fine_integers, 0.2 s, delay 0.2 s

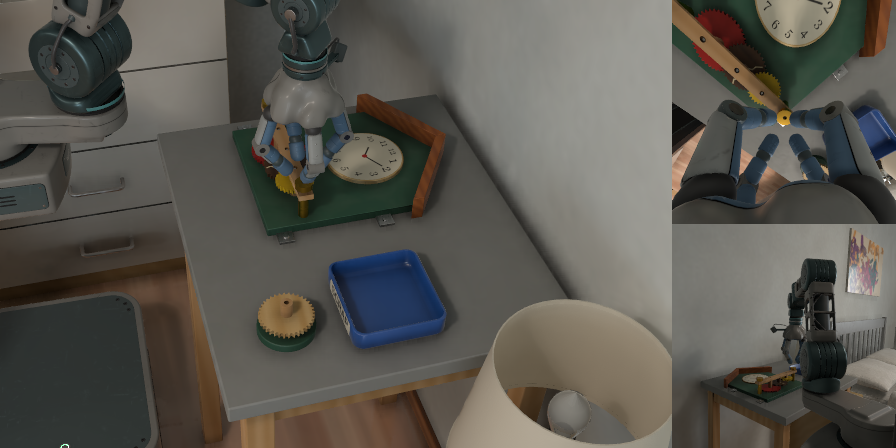R 506 -251 99, 0 0 -100, 4 -100 0, 31, tips 0 -26 155, 23 0 154, 0 23 154, -23 0 154. Base. Camera 256 -1266 937, 21 71 -67, 97 -25 4
50613,-25122,9865,-31408,-636,25,3051,0,-2617,15512,2328,0,15429,0,2334,15431,-2334,0,15432,0,0,0

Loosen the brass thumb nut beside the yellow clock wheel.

50827,-25139,8037,-31425,-637,-22,4130,0,-3017,15711,3028,0,15729,0,3034,15731,-3034,0,15732,0,0,-5
